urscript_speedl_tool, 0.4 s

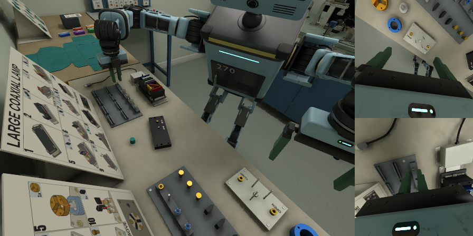R -253 443 691, -1 100 0, 82 1 58, 16. L 274 300 177, 0 100 0, -85 0 52, 110. Base. Camera 1349, 4 70 71, 100 -6 0

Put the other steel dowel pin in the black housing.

speedl(in_tool([0.001, 0.000, 0.043, 0.00, 0.00, 0.01]), a=5) # right
rq_move(217) # right
speedl(in_tool([0.000, 0.000, 0.000, 0.00, 0.00, 0.00]), a=5) # left
rq_move(0) # left
set_base([0.000, 0.000, 0.000])
